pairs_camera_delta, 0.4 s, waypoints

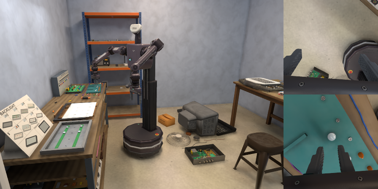R -627 -148 2512, 1 96 30, 94 9 -33, 26. L -52 52 1588, 1 95 30, -63 -22 75, 110. Base. Camera 1418, -1 -95 -30

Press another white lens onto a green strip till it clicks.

R: position x=-1 y=+1 z=-1 rotation rx=+0.1 ry=+0.0 rz=+0.0 | L: position x=-1 y=+1 z=-1 rotation rx=+0.1 ry=+0.0 rz=+0.0 | base forward=-8 left=-3 turn_left=-1.1
